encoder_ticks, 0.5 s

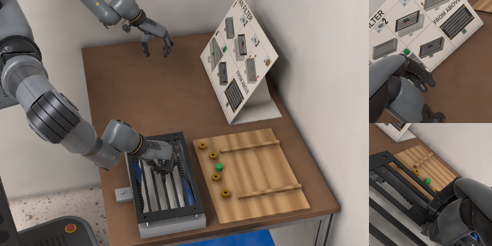R joints -12 109 -47 134 -18 -36 122, 382 -347 91, 7 0 -100, 99 -14 7, 6, tips 17 36 123, 25 59 124, 6 57 124, -14 43 56. L joints 67 69 -88 118 40 -47 67, 573 130 154, -1 2 -100, -95 32 2, 46, tips 17 -16 124, 26 -78 125, 6 -78 125, -15 -78 121. Torso joints 757. Base. Camera -52 -1447 1307, 32 68 -66, 90 -43 -1
1910,3284,1512,3568,1838,1642,3439,6,17,36,123,25,59,124,6,57,124,-14,43,56,2807,2828,1046,3389,2500,1514,2814,46,17,-16,124,26,-78,125,6,-78,125,-15,-78,121,757,0,0,2048

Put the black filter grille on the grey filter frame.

1913,3257,1507,3553,1843,1647,3404,0,22,67,108,24,43,118,6,38,114,-14,43,56,2806,2829,1046,3390,2500,1514,2815,46,17,-15,124,26,-78,125,6,-79,124,-15,-79,121,758,0,0,2048
